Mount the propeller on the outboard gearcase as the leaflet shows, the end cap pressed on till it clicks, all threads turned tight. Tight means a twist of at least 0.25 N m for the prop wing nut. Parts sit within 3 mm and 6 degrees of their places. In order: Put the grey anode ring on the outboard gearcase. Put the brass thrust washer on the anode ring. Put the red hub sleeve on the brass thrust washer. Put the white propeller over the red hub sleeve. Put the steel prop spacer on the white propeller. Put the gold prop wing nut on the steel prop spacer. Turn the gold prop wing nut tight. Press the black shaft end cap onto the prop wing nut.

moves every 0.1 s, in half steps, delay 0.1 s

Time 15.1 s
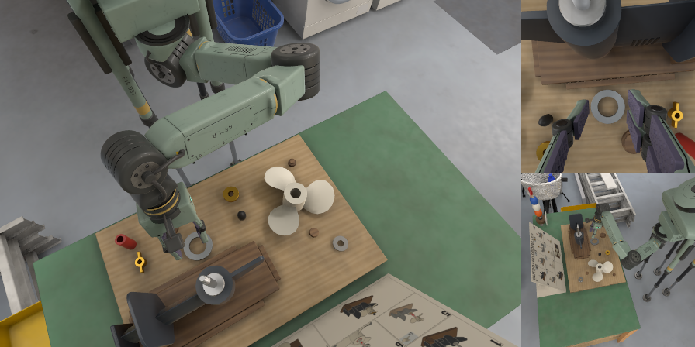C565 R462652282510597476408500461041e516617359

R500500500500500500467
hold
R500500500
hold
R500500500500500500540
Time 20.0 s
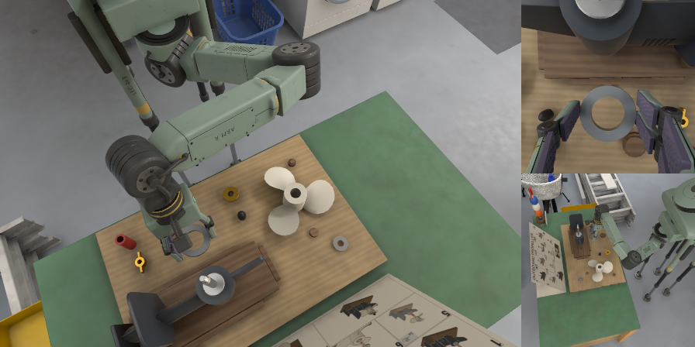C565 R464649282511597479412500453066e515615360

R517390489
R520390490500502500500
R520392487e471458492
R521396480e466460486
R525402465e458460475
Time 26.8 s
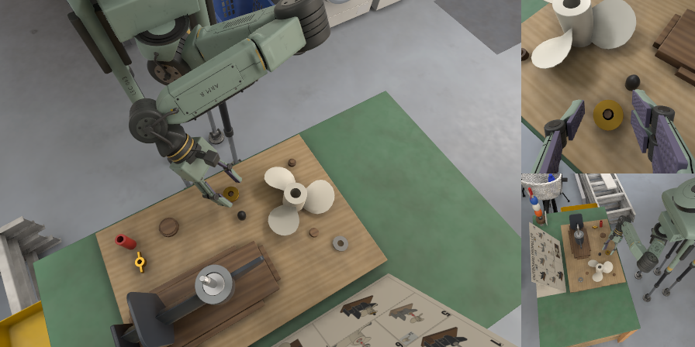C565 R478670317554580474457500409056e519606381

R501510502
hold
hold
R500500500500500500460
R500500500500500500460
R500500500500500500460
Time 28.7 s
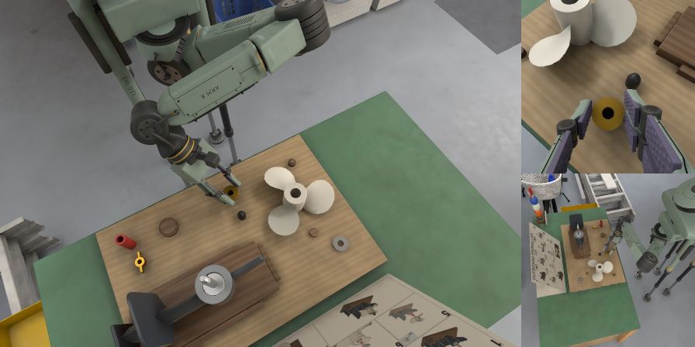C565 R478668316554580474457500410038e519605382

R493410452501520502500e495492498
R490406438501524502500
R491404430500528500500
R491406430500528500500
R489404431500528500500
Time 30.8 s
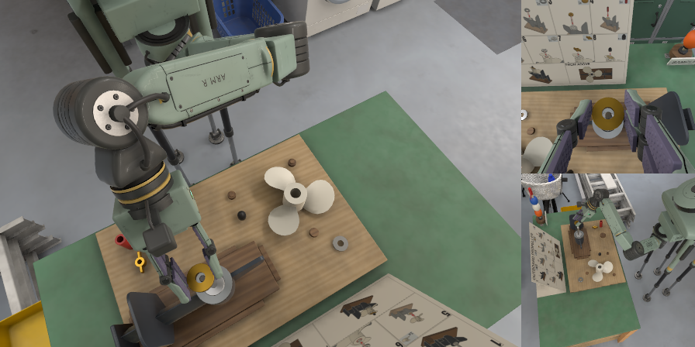C565 R476611261527580446411500455038e508603359

R500516500
R500522500
R500532500
R501540502
R501538502
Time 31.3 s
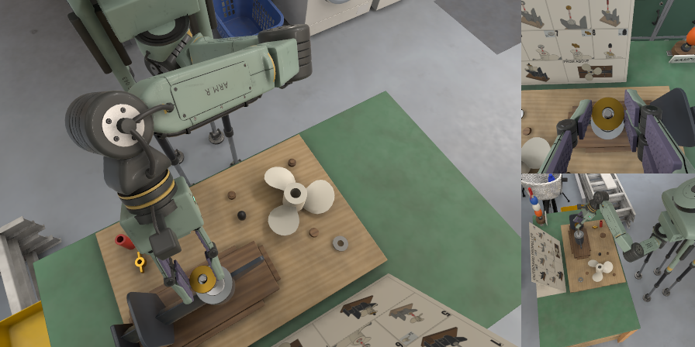C565 R476617261527580446411500455038e510605359

R500536500
R500548500
R500566500
R500574500
R500566500
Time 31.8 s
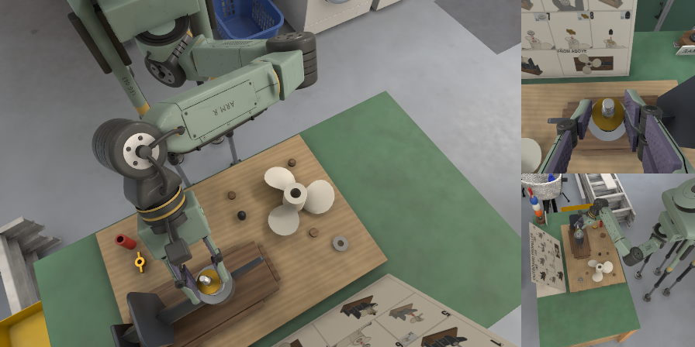C565 R476630261527580446411500455038e513611360

R500546500
R500524500
R500510500
hold
hold
R500502500500500500517
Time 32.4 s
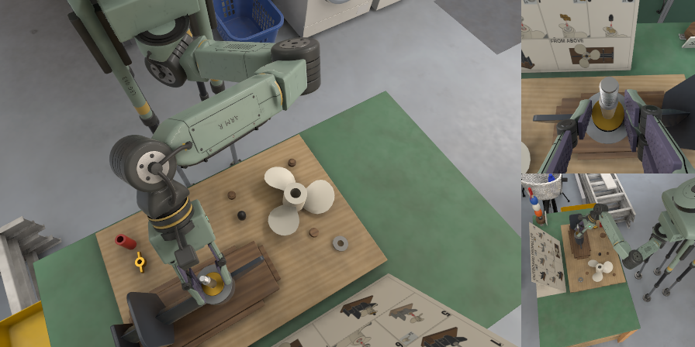C565 R476638262527580446411500455038e516615361

hold
hold
hold
hold
hold
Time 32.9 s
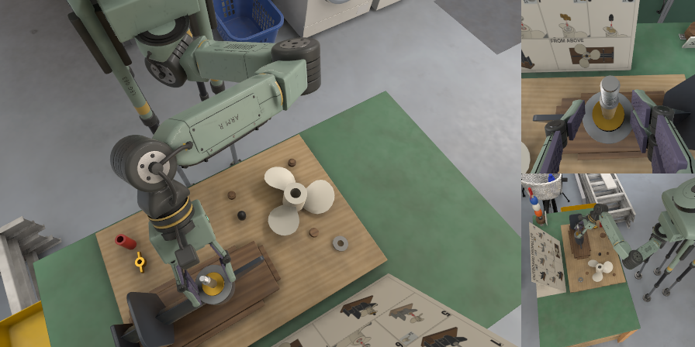C565 R476639262527580446411500455056e516616361

hold
hold
R494494514
R484486531e502496508
R470480551
R455480561500502500488
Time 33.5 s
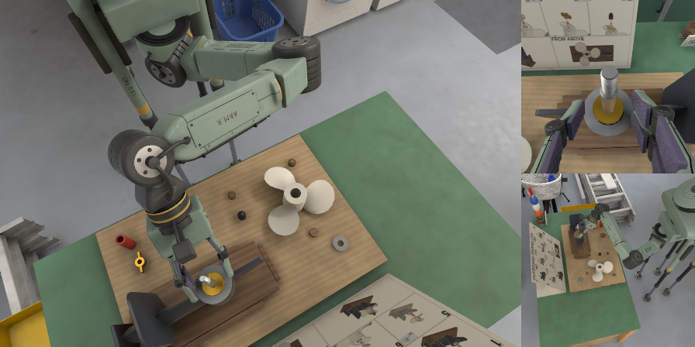C565 R475637264527580446411500455056e516615362

R433494562497512499500
R413512554493522499500
R400528545490528498500
R398532537488528499500
R397534536488528499500
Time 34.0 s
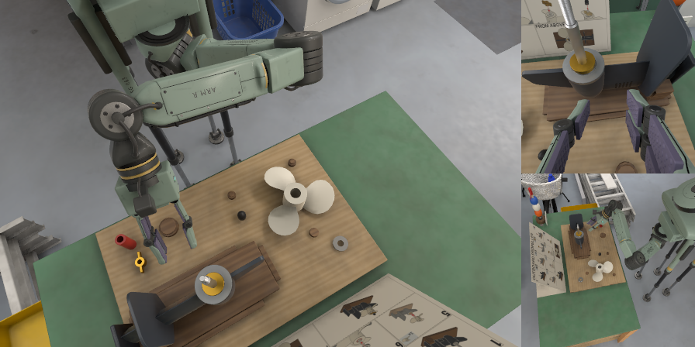C565 R457638278521577439406499467044e517614364

R397536536487528498500e490512467
R397536536487528498500
R397536536487528498500
R410540531487524498500
R422546527487522498500
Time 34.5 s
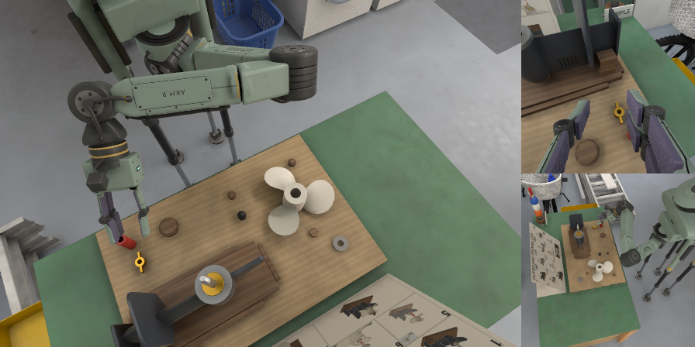C565 R431646287506568427401499490044e514615356

R453542518
R480532508
R495518503500502500500
hold
hold
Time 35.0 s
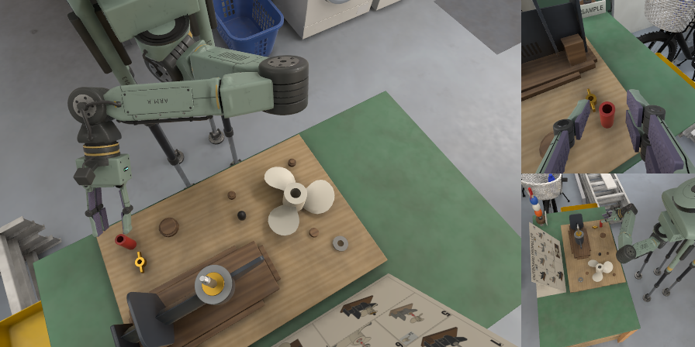C565 R420655291500564423400500500044e510616350

R500500500
R499504498
R501522493
R502542486
R503558480
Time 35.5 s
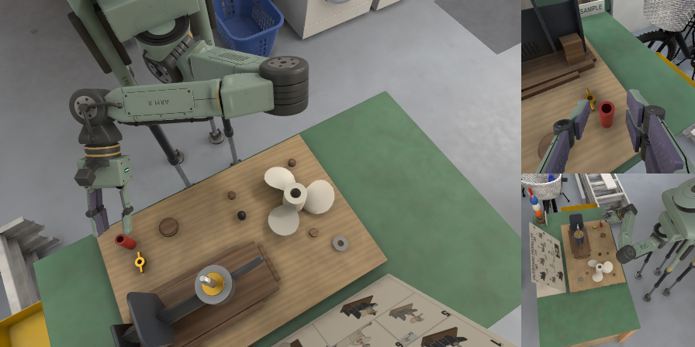C565 R420658290500564423400500500044e510618349

R503562480
R502546486
R500528491
hold
hold
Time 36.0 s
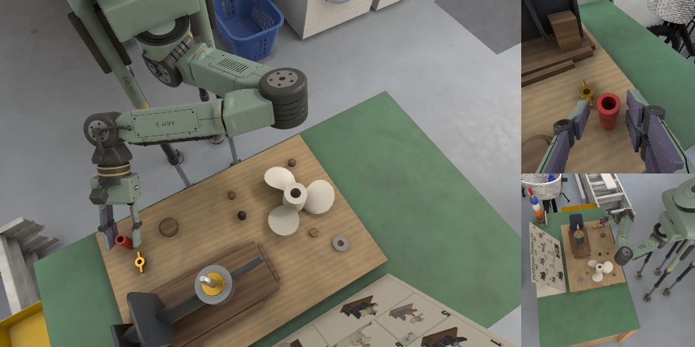C565 R420669287500564423400500500044e510622346

hold
R500500500500500500460
R500500500500500500460
R500500500500500500460
R500500500500500500460
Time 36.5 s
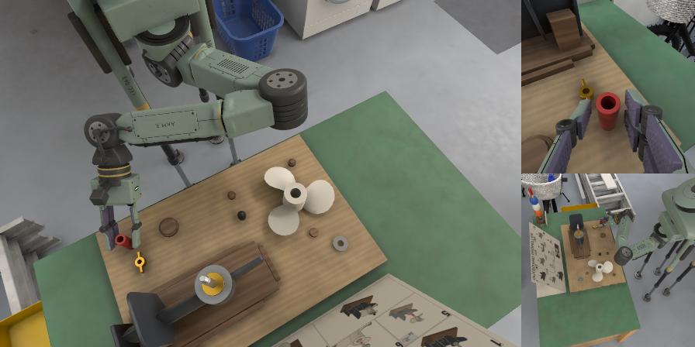C565 R420670287500564423400500500036e510623346

hold
hold
hold
hold
hold
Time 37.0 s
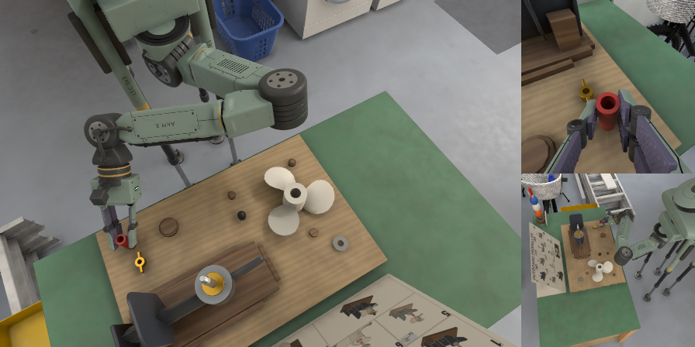C565 R420669287500564423400500500023e510623346

hold
R500488500
R502472499
R513448495
R528430488500498500500
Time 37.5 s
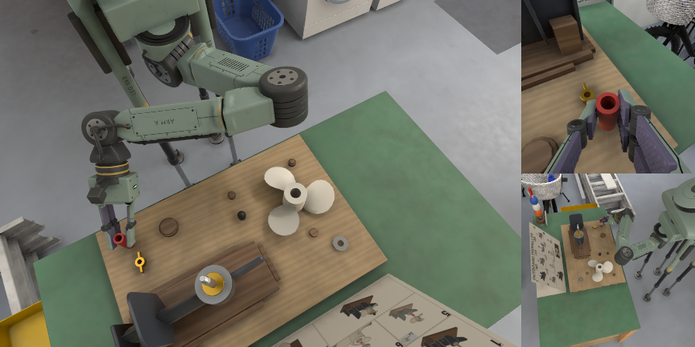C565 R421664286500564423400500500023e510621348

R547420478500496500500
R561420470500496500500
R569420469500496500500
R570420470500496500500
R569420469500494500500
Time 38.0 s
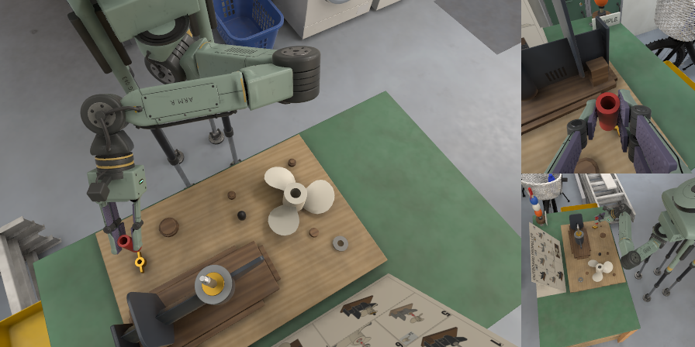C565 R434646280502565424400500497023e516618359

R568422467
R569420469497496499500
R568422469497494499500
R569420469
R569420469500494500500
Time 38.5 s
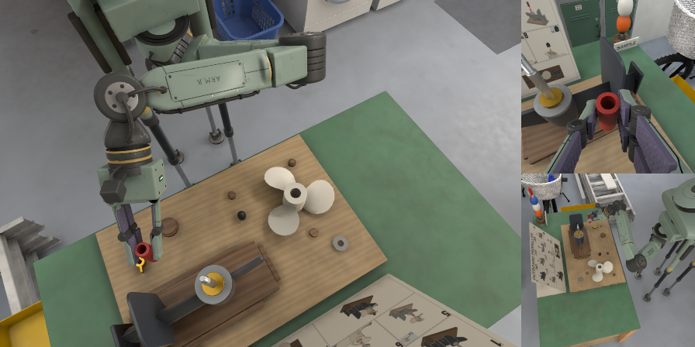C565 R452625273505564424400500493023e519616367

R569422469500494500500
R571426468497494499500
R571438468497494499500
R570454470
R553478477
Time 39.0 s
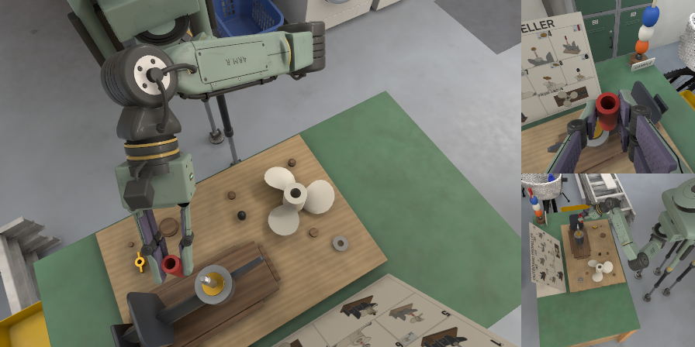C565 R472606264508564424401500489023e518612370

R535498484
R514508493
R505504497
hold
hold
R498504501
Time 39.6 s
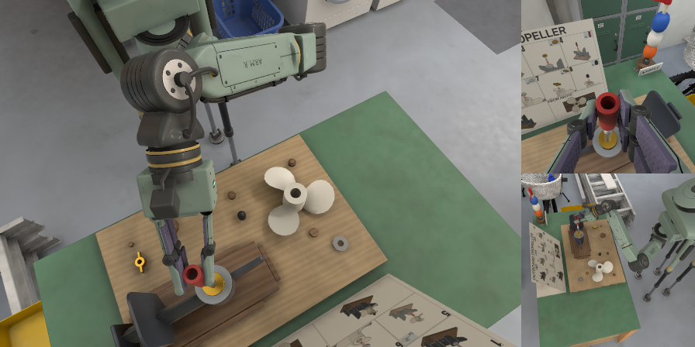C565 R477606262509564424401500489023e519613370

R498510501
R500516500
R500520500
R500528500
R500536500
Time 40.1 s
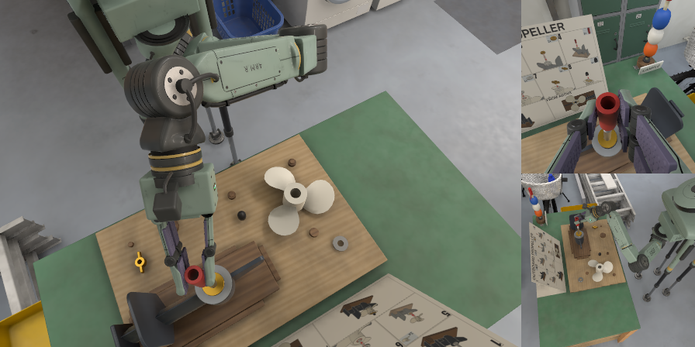C565 R476610262509564423401500489023e520615371

R500540500
R501542502
R501552502e511530503
R500564500e513538502
R499566498
